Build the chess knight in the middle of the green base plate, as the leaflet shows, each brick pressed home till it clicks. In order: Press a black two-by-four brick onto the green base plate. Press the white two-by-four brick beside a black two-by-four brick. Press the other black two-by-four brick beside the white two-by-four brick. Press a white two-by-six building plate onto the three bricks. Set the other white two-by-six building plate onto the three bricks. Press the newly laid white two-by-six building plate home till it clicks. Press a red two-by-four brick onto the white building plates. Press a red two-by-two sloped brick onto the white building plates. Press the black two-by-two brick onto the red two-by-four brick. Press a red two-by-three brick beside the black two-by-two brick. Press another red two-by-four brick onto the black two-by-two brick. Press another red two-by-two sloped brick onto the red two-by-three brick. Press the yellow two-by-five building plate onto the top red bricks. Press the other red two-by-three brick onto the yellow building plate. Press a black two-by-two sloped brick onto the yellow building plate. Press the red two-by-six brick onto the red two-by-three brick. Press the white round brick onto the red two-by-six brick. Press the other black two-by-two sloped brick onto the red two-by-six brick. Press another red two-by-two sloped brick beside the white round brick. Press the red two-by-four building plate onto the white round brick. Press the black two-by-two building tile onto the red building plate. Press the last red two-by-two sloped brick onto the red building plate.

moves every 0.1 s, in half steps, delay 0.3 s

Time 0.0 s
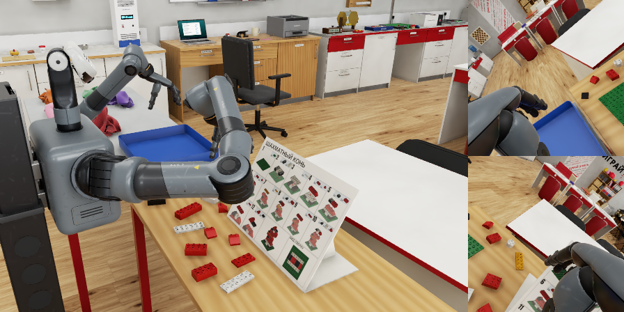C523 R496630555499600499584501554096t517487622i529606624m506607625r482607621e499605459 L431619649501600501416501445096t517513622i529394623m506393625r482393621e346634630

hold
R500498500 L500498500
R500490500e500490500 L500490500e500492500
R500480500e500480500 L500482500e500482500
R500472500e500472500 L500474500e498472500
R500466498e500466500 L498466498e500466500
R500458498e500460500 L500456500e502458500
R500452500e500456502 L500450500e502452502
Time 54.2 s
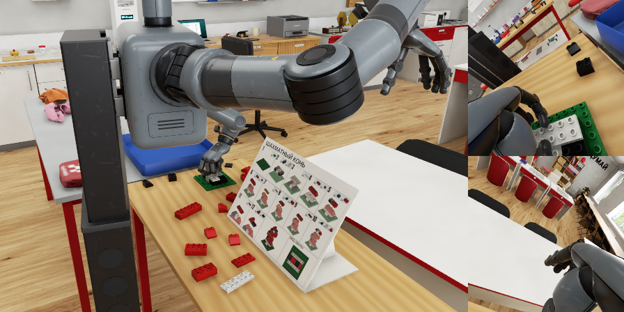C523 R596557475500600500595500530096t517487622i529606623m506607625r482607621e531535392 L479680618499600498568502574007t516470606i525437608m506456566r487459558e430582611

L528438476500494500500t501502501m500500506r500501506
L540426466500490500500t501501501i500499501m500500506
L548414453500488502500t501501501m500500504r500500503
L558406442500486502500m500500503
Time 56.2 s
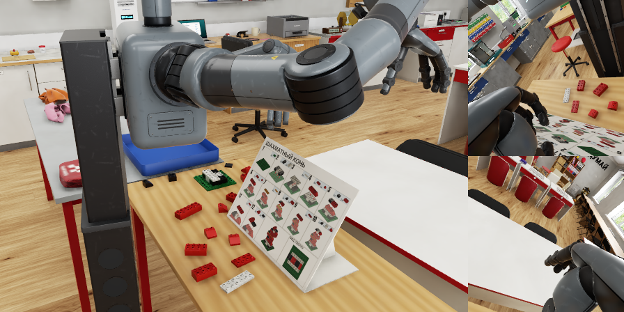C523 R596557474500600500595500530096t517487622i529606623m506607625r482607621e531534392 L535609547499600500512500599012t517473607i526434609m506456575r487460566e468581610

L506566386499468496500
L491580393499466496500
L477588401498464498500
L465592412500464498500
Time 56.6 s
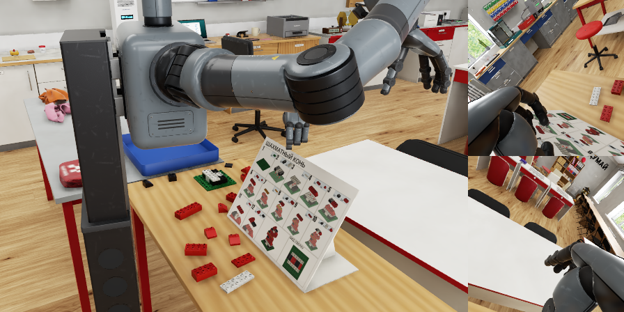C523 R596557474500600500595500530096t517487622i529606623m506607625r482607621e531534392 L541617521498600500489499599012t517473607i526434609m506456575r487460566e477590600

L458594418501464496500
L451596425501464496500
L444598432500464498500e418564432
L437596437500462498500
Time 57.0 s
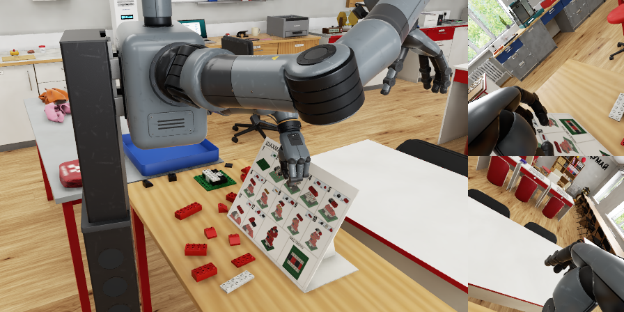C523 R596557474500600500595500530096t517487622i529606623m506607625r482607621e531534392 L536635501498600500463499593012t517473607i526434609m506456575r487460566e471603589

L432596443500460498500
L427594448500462498500
L427590452500464498500
L433578461500468498500
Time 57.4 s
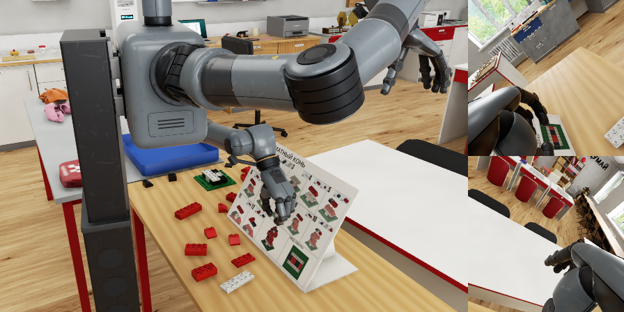C523 R596557474500600500595500530096t517487622i529606623m506607625r482607621e531534392 L524656486499600500439500579012t517473607i526434609m506456575r487460566e453615574

L444564471502472498500
L458548481502480498500
L471534489500488498500
L486518496
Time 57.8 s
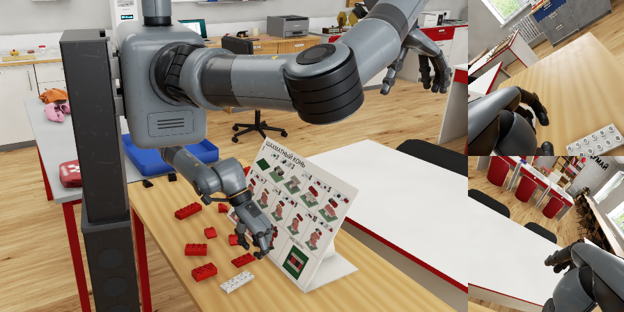C523 R595557474500600500595500530096t517487622i529606623m506607625r482607621e531534392 L510673477499600499421500561012t517473607i526434609m506456575r487460566e435618560

L494508499
hold
hold
L496510497
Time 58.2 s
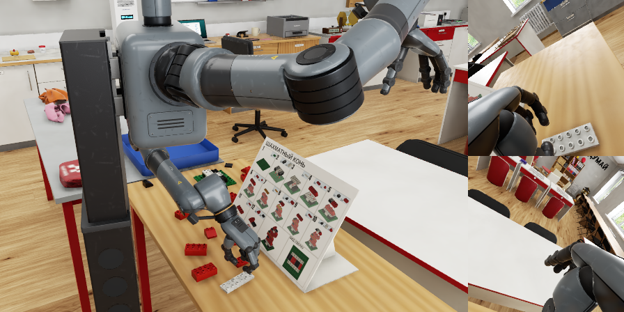C523 R596557474500600500595500530096t517487622i529606623m506607625r482607621e531534392 L506679475500600500416500554012t517473607i526434609m506456575r487460566e430617557

L493520495
L493530493
L495538495
L496532497
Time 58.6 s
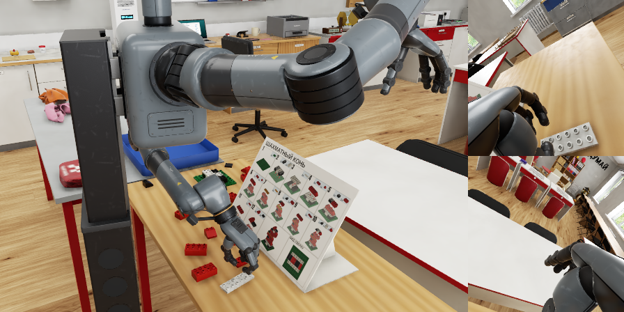C523 R596557474500600500595500530096t517487622i529606623m506607625r482607621e531534392 L505681475500600500416500555012t517473607i526434609m506456575r487460566e430618556

L498522498
L498512500
hold
hold
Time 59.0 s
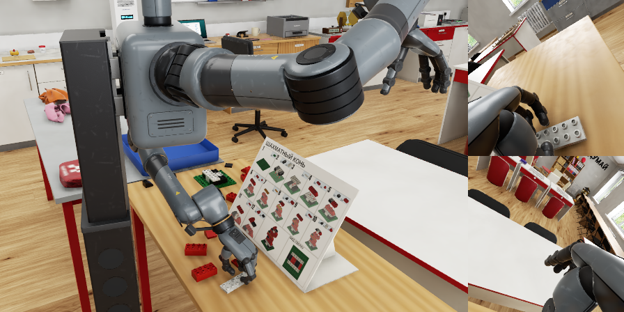C523 R596557474500600500595500530096t517487622i529606623m506607625r482607621e531534392 L504687474500600500416500554012t517473607i526434609m506456575r487460566e430618555

hold
Lt500498500i500502500
Lt500495500i500505500
hold
Li500505500
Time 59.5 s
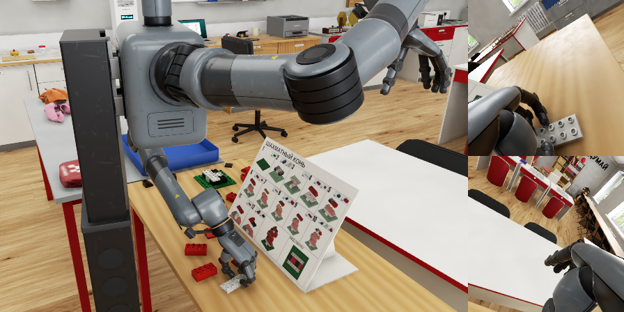C523 R596557474500600500595500530096t517487622i529606623m506607625r482607621e531534392 L504688474500600500416500555011t517473607i526435609m506456575r487460566e430618554

L500500500t500502500i500501500
Lt501499499i500503498m500500498r500500499
L500498500m500500497r500500497
L500486500t501497499i500503499m500500497
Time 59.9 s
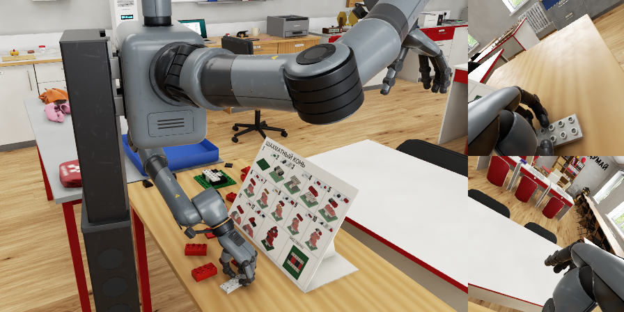C523 R596557474500600500595500530096t517487622i529606623m506607625r482607621e531534392 L504688474500600500416500555007t517471608i525438609m506456575r487460566e430618554

L500474502500498500500m500500497r500500497
L494464513500496500500m500500497r500500497
L485458530500494500500i500504499m500500497e475492528
L473456554500488500500e457484542
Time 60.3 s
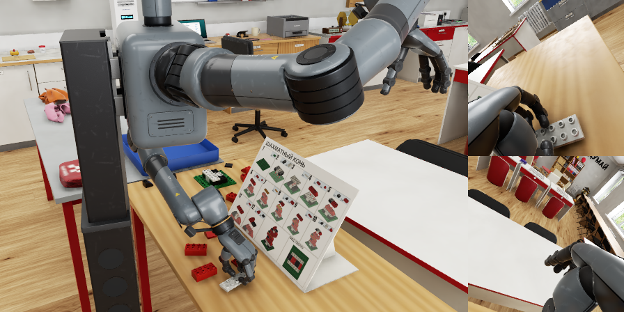C523 R596557474500600500595500530096t517487622i529606623m506607625r482607621e531534392 L504686474500600500416500554007t517471607i525439609m506456571r487460563e429618555

L463458577502482500500t501495499i500504498m500500497r500499498e438472549
L456464598502478500500i500504498e424458557
L454470614500474500500m500500498r500499498e419446562
L457478621500472500500t501495498i500505498m500499498r500499498e421436562
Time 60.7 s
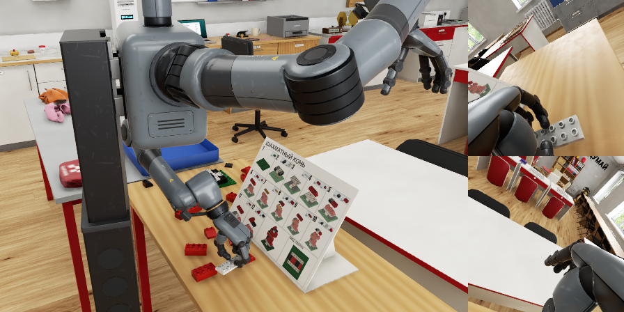C523 R596557474500600500595500530096t517487622i529606623m506607625r482607621e531534392 L499676485500600500412500547007t517471608i525439609m506456568r487460560e420614563

L462482624502472500500
L466488626502470500500
L470492629502470500500
L473496629502470500500e455422541
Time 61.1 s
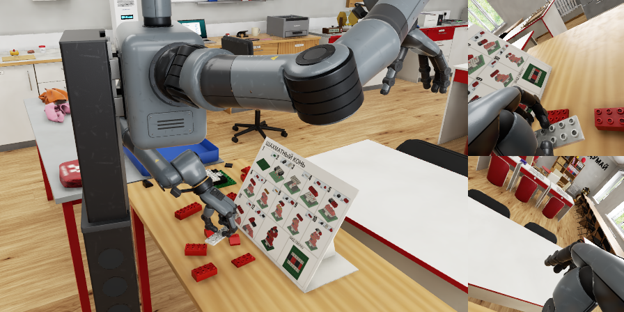C523 R595557474500600500595500530096t517487622i529606623m506607625r482607621e531534392 L489670510500600500404500528007t517471608i525439609m506455565r487458558e403600577

L477500630502468500500e462426535
L481502631502466500500e468434523
L485504631502466500500e473442516
L489504632502466500500e478450511
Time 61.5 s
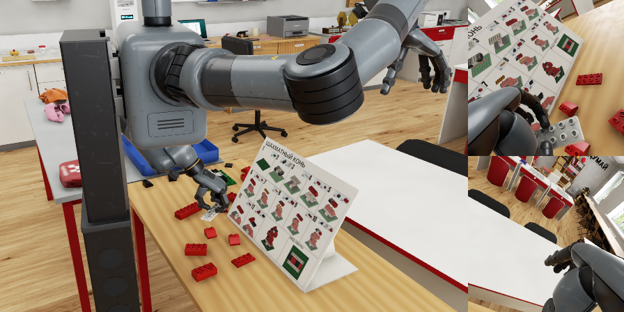C523 R596557474500600500595500530096t517487622i529606623m506607625r482607621e531534392 L484669534500600500400500509007t516471608i525440610m506455565r487458558e395588584

L493506633502464500500e483460507
L497506633502462500500e491472507
L499506632502462500500e495482505
L503506632502462500500e501490508
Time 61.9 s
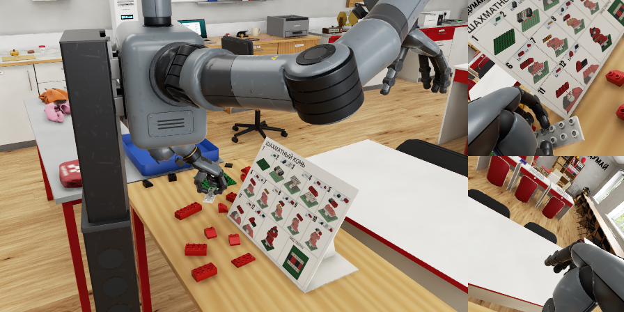C523 R596557474500600500595500530096t517487622i529606623m506607625r482607621e531534392 L481670565500600499402499481007t516471608i525439610m506455565r487458558e388572589

L505506632502462500500e506496511
L508506631502462498500e516502517
L508506627502462500500
L508506613502464500500
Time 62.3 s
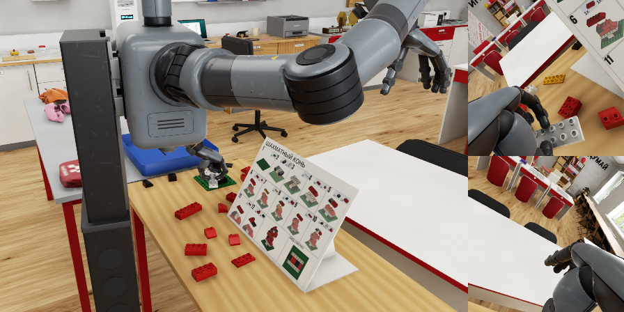C523 R596557474500600500595500530096t517487622i529606623m506607625r482607621e531534392 L482671593500600499411499455007t516471608i525439610m506455565r487458558e389569591

L507506594502468500500
L505512570502476500500
L504516549502484500500
L500520524
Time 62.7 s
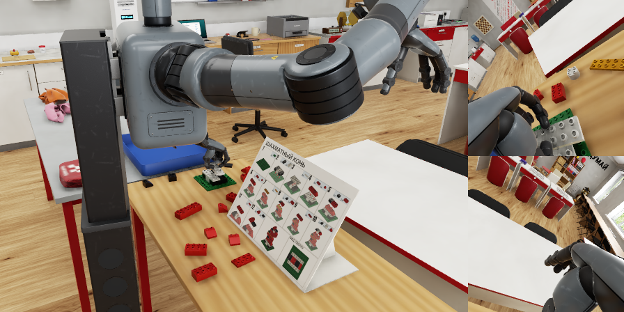C523 R596557474500600500595500530096t517487622i529606623m506607625r482607621e531534392 L484672618500600499426500433007t516471608i525440610m506455565r487458558e393571595

L499518506500498500500
L500510498
hold
hold
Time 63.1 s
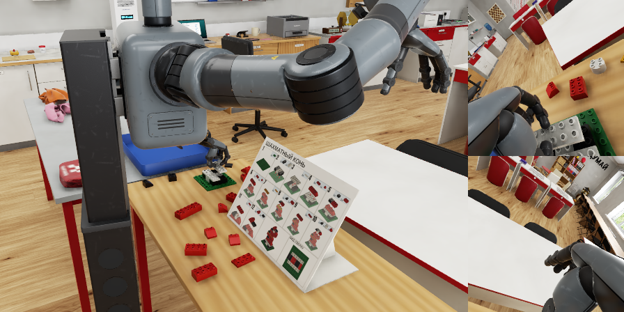C523 R596557474500600500595500530096t517487622i529606623m506607625r482607621e531534392 L485676625500600500431500428007t516471608i525440610m506455565r487458558e395575595

L501502494502498500500
L502504490504496499500
L501510492e500514490
L498516498502500500500
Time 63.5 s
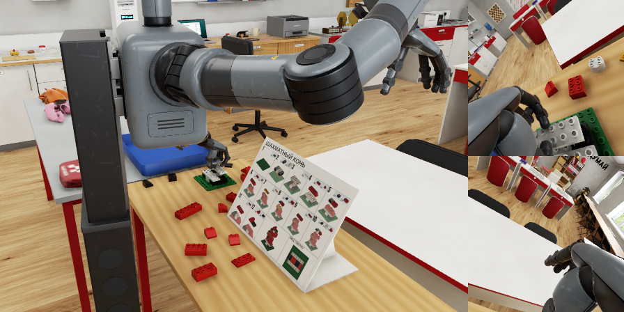C523 R596557474500600500595500530096t517487622i529606623m506607625r482607621e531534392 L485676624500600500431500428007t516471608i525440610m506455565r487458558e395575595

L500514500
L500510500
L500508500
L500510500
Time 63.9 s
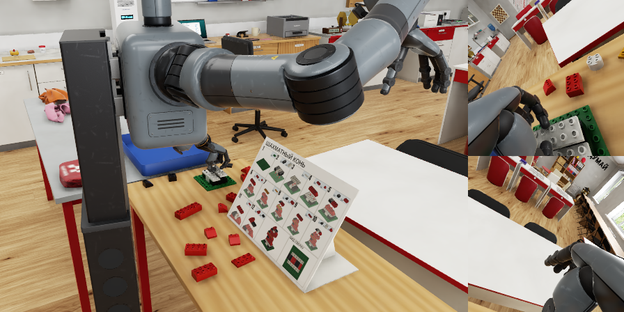C523 R596557474500600500595500530096t517487622i529606623m506607625r482607621e531534392 L485679623500600502432502427007t516471608i525440610m506455565r487458558e396579593

L498512498
L498516498
L496520497
L496520497
